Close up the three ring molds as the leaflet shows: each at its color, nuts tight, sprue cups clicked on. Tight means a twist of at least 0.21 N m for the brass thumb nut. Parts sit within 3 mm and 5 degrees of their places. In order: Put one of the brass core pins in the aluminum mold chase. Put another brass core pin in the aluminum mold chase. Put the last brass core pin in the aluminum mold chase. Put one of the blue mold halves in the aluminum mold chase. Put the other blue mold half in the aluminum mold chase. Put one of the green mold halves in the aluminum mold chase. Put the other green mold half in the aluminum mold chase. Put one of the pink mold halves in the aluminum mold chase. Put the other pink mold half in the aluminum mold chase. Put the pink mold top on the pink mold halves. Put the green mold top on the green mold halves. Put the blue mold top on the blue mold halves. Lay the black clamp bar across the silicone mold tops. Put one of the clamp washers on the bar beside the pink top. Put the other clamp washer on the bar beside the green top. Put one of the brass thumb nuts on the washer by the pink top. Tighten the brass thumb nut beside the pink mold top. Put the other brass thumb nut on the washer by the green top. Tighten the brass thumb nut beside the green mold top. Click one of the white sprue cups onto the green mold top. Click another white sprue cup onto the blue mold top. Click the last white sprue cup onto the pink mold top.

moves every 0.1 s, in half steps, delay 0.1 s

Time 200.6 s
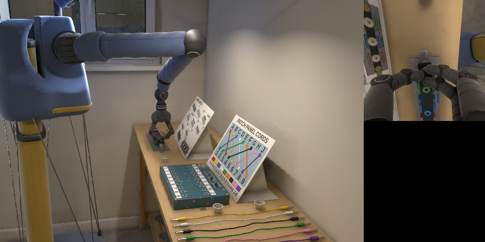C517 R470669720500600500400500492000t500488658i515511660m485508659e506528636

R498502500t500494500i500506500m500509501
Ri500506501
hold
R496486502i500501500
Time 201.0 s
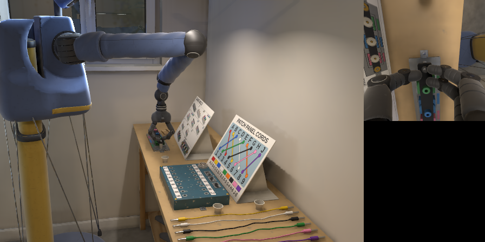C517 R470670720500600500400500492011t500483658i515516660m485516660e506529636

R498472502t500497500i500503500m500503500
R508460500t500490500i500510500m500510500
R518454497500504500500t500490501
R536448493500512500500
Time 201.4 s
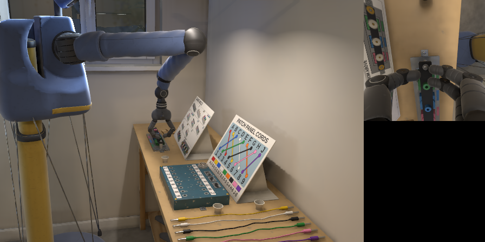C517 R471666720500600500400500492019t500479658i515520660m485520660e506526634

R552442491500520500500t500497500e485460456
R562434488500530500500
R568430490500536500500
R570428490498538500500
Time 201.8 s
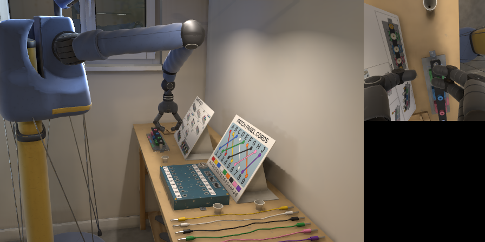C517 R482654718500600501400500506033t500472659i515527660m485527660e503517625

R568430490498538500500
R568430490498538500500e483464468
R570428490498538498500
R568428490498536498500
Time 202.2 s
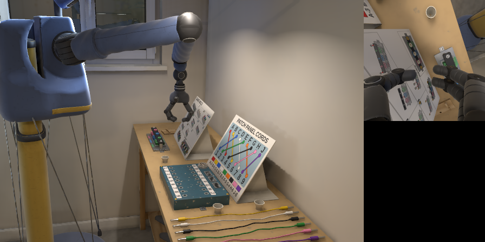C517 R498639715499600500406499534033t500471658i515527660m485527660e499510616

R568430488500536498500
R570432490500538500500
R572434492498538500500e492474492
R576440494498536498500e496476506
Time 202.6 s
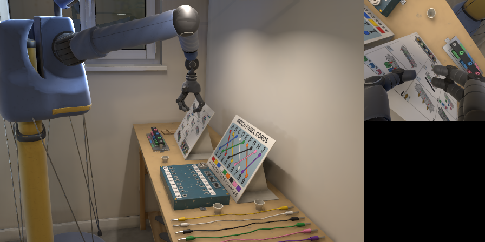C517 R513624712499600501420499559033t500471658i515527660m485527660e495504611

R580448498498536498500e494464512
R586456500498538498500e497460526
R590466503498536498500e503474534
R590486507500526498500e513500540
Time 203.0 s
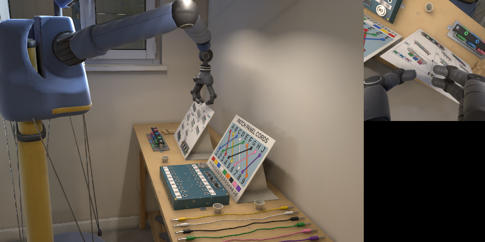C517 R532613711499600500439499579033t500471658i515527660m485527660e494496614

R588510508500516498500e517514542
R580534504500508498500
R570554496
R558572484
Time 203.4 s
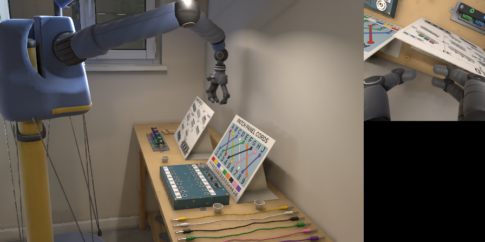C517 R551614712499600500451499587033t500471658i515527660m485527660e497497623

R545586473
R531596467
R523600463
R517598462
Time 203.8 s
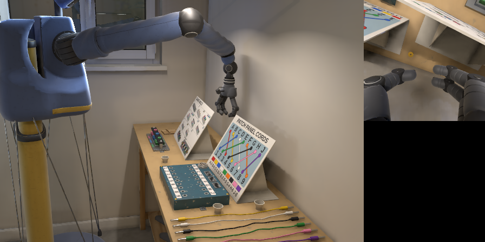C517 R562629708499600500452500588033t500471658i515527660m485527660e501508625

R513598462
R509598462
R509596462
R507588466
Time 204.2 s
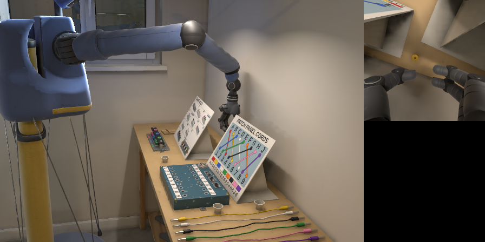C517 R567654699499600500452500588033t500471658i515527660m485527660e503520623

R507576470
R505562476
R501546482
R500534490
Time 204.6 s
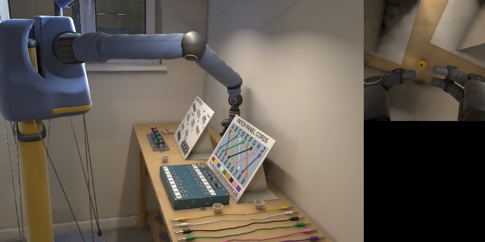C517 R569671692499600500451500587033t500471658i515527660m485527660e504531623

R498524494
R498512498
R498506500
R498502502
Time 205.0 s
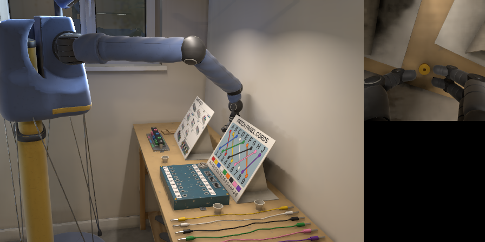C517 R569677690500600500451500587033t500471658i515527660m485527660e504535622

hold
R496496500
hold
hold
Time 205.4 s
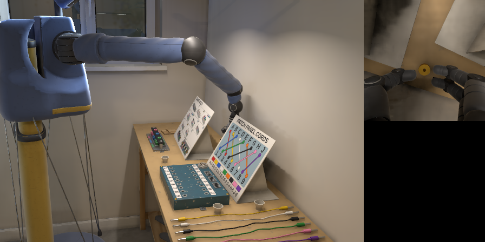C517 R569678690500600500451500587033t500471658i515527660m485527660e504535623

hold
hold
R496494500
hold
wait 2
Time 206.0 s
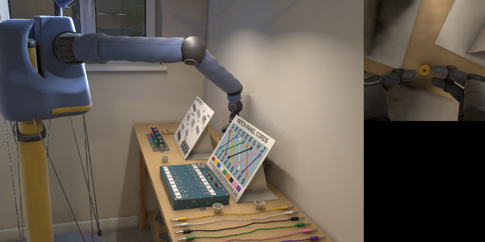C517 R569678690500600500451500587033t500471658i515527660m485527660e504535622

R498504500
R498512500
R498518500
R498518500
R496516498
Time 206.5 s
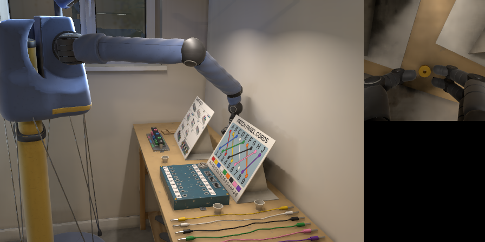C517 R569681690500600500451500587033t500471658i515527660m485527660e504537623

R496512500
R498504500
hold
hold
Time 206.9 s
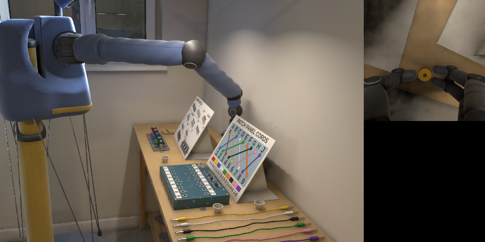C517 R569684690500600500451500587033t500471658i515527660m485527660e504539624

R496496502t500507500i500495500m500495500
hold
Ri500495500m500495500
Rt500498500i500495500m500495500
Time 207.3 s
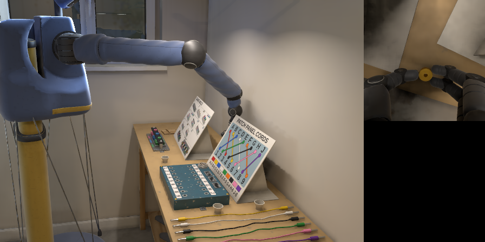C517 R569684690500600500451500587026t500476659i515524660m485524660e504539623

Rt500498499i500499499m500499499
Rt500501499i500499499m500498499
Rt500505498i500498498m500497498
Rt500505498i500497498
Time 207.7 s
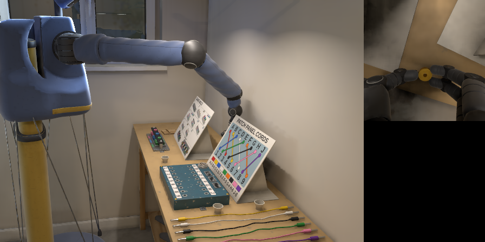C517 R569684690500600500451500587023t500476658i515521659m485521660e504539623

R498496500t500505498i500495499m500495498
Rm500495498
hold
Rt500505498m500495498
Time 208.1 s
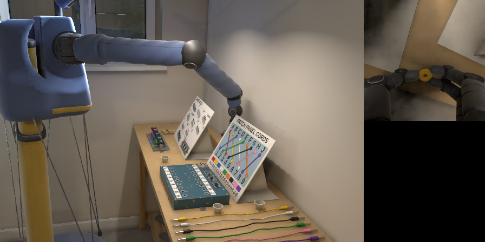C517 R569684690500600500451500587020t500477658i515520660m485520659e504539623

Ri500495498
R498490500
R496478500
R496464502
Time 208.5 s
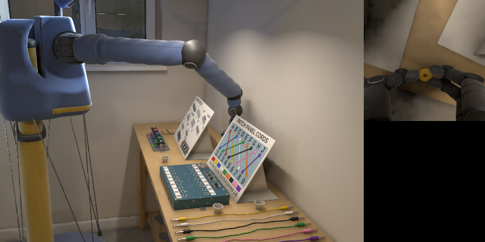C517 R569683690500600500451500587020t500478658i515520660m485520659e504539623

R494452500e500474496
R490444500
R488442502
R486446506
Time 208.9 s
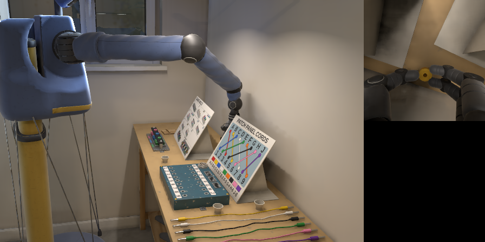C517 R568673690500600500451500587020t500478658i515520660m485520659e503532620

R490444510
R492446514
R492446516
R493446518e500478510
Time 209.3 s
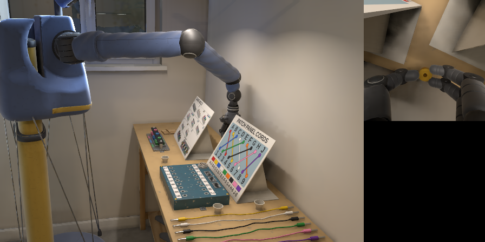C517 R567663691500600500451500587020t500478658i515520660m485520659e502527618

R495444518e500472514
R495442518
R494444516502500500500
R492446514
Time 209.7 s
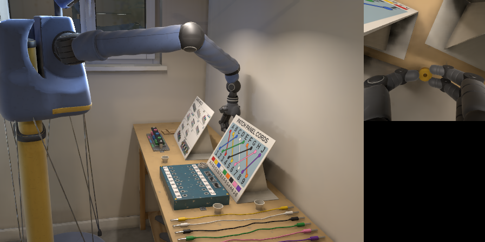C517 R566651696500600501451500587020t500478658i515520660m485520659e501520619

R490446512502500500500
R490446514504500500500
R492446512504500500500
R492442512504500498500e494476494
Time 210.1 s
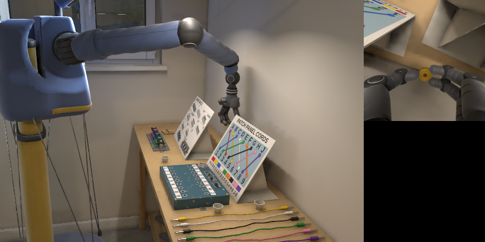C517 R565640698501600503451498587020t500478658i515520660m485520659e500516616

R492444510504500498500
R494442508504500500500
R496444504504500500500
R498442502
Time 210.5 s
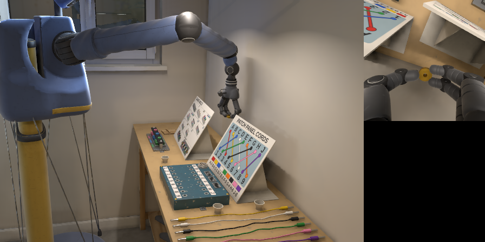C517 R564628700502600506451495587020t500478658i515520660m485520659e498511613

R498442500502500500500
R496442502502500500500
R496442502e494476500
R492448504e496478504
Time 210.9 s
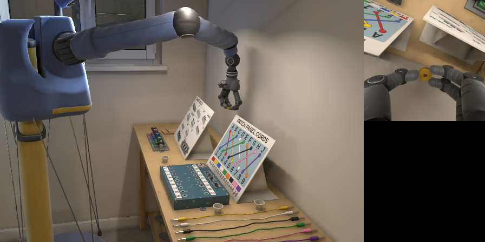C517 R564616700503600508451494587020t500478658i515520660m485520659e496506610

R484460510e498488504
R482478510e500494506
R488488506m500496499
hold
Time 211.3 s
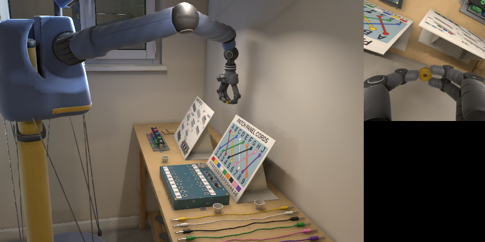C517 R562610702503600508451494587020t500478658i515520660m485520659e495502610

hold
hold
R492496504
R486494508500498500500
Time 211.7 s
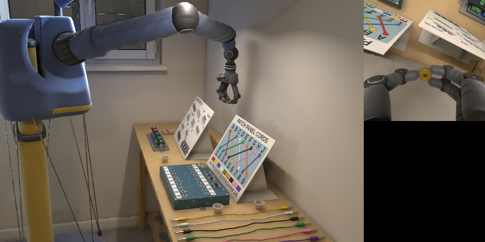C517 R562609701502600508451494587020t500478658i515520660m485520660e494502610

R476494515500496500500
R469494521500492498500
R455494527500480498500
R441494536500466498500
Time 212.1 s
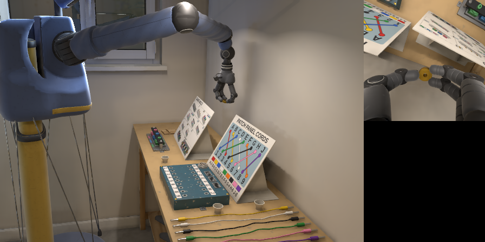C517 R557609705503600508447495585020t500478658i515520660m485520660e494501610

R433496542500454496500e500490510
R429498544498446496500e500484514
R425500546498440496500e503488518
R427500548498438496500e505492520
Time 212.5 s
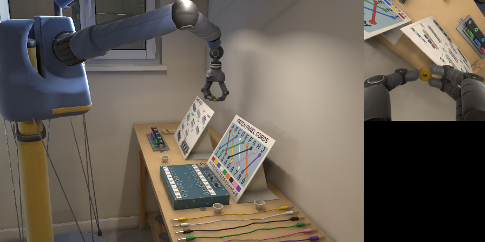C517 R543609714503600508420498560020t500478658i515520660m485520660e494498612

R425504550498436496500e507492524
R427508550500436498500e507492528
R429514550500438498500e509496534
R431518550500438496500i500494497e509496538
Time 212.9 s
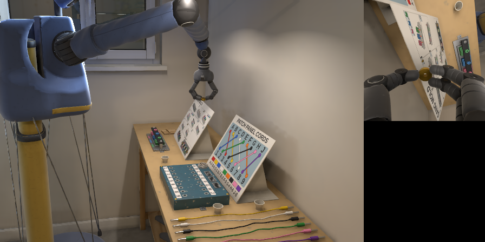C517 R528611725503600508401501517020t500478658i515520660m485520660e495495617

R433526550498438496500
R433532552498438496500
R437536550498438496500
R437536550498436496500
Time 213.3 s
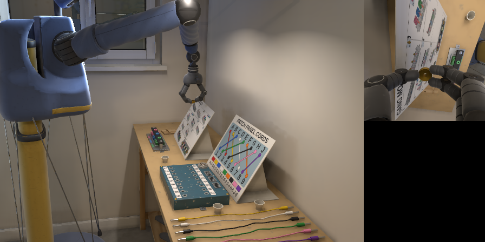C517 R514618736503600507405505470020t500478658i515520660m485520660e497494627

R439538548498436498500e514508556
R439540548498438498500e512506562
R439540550498438498500e510506572
R439540550496438498500
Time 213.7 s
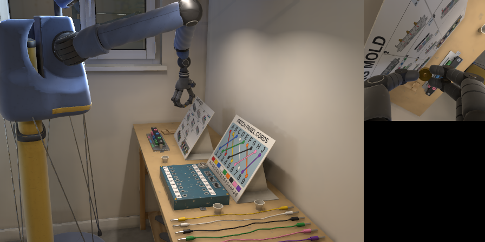C517 R503626745502600506426506433020t500478658i515520660m485520660e500495641

R441540548496438498500
R439542550496438498500
R439542550498438498500
R439542548498436500500e500514582
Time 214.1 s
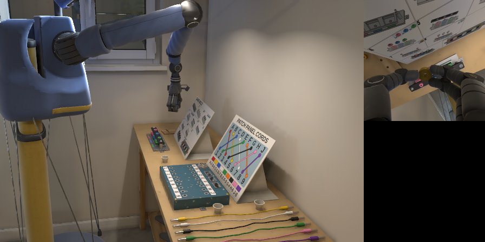C517 R491635756501600503464504407020t500478658i515520660m485520660e502497659

R441542548496436500500
R441542550496436500500
R441542548498438500500
R441542548500440500500
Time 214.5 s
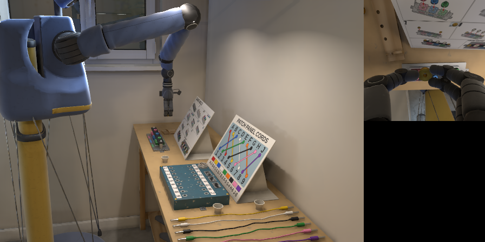C517 R478645766500600501512501401020t500478658i515520660m485520660e502499678

R443540546500442500500e488520576
R445538544500444500500e484516576
R447536543500452500500
R449536541500462500500
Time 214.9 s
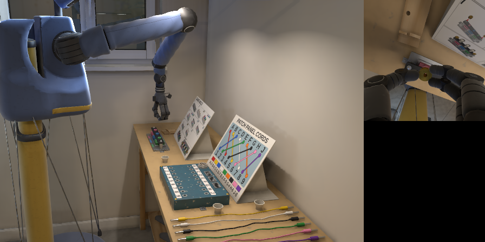C517 R466655776500600500553500415020t500478658i515520660m485520660e499503696

R457532535500476500500
R467526527500488500500
R478522517t500504499i500495497m500497499
R486518508t500503499
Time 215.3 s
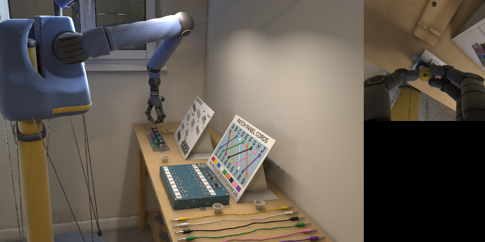C517 R457663784500600499570499428020t500477658i515520660m485520660e496508709

R492514502
R496508502502500500500t500504499i500496498
R498502502
hold
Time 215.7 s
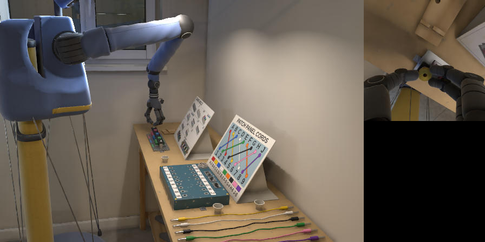C517 R456666785500600500570500428020t500477659i515520660m485520660e496511711

hold
R496498502
R496502502
R496504502
R496504502
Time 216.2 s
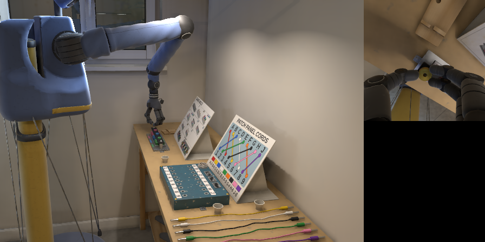C517 R456667785500600500570500428020t500477659i515520660m485520660e496512711

R496502502
R496502502
R496502500
R496502500
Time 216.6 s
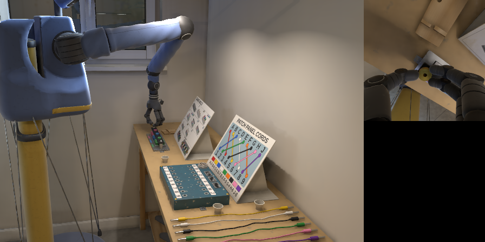C517 R456668785500600500570500428020t500477659i515520660m485520660e496513711

R498502500
R498504502
R498504502
R498502502
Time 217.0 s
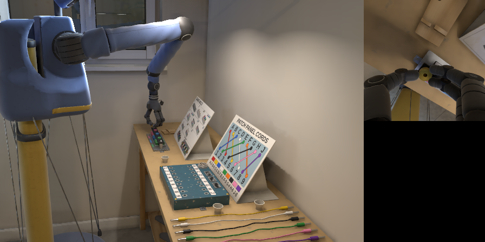C517 R456669785500600500570500428020t500478659i515520659m485520660e496514712

R498496502t500505498i500495498
hold
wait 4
R498498502500522500500
R498498500500548500500t500504498
